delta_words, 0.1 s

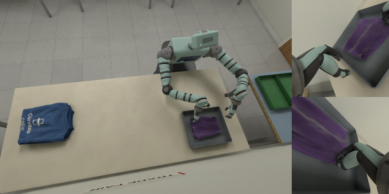R 484 1186 323, -1 100 -1, -24 -1 -97, 2, tips 13 35 102, 17 48 104, 3 50 104. L 722 1086 350, -1 100 1, 9 -1 100, 42, tips 12 -12 105, 18 -67 106, 4 -67 106. Base. Camera 1202, 6 92 40, 100 -6 0

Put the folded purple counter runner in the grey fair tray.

R down 2 away 1 tipaway 0 close 1t500498501i500500500m500500501 L right 0 close 1t500501500i500499500m500499500 B500500500
